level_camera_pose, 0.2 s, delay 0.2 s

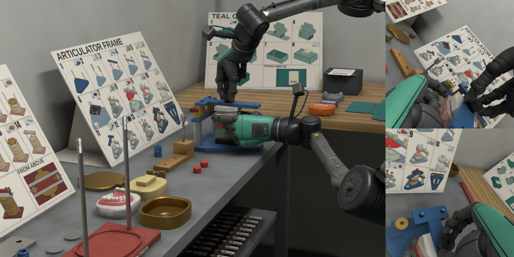R 85 342 1545, -1 100 1, -32 -1 95, 22, tips 15 28 124, 25 64 125, 5 64 125, -10 43 56, -22 41 51. L 84 393 1536, -49 1 87, 87 0 49, 43, tips 14 -8 125, 14 -86 125, 6 -45 63, -10 -43 56, -22 -42 51. Base. Camera 479, 0 27 96, 100 1 0
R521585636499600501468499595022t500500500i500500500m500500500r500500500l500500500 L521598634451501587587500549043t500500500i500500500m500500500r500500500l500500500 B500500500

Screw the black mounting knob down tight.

R521585636499600501452499587029t500495500i500506500m500506500r500499500 L521598634451501587587500549028t504481499i502519499l501500500
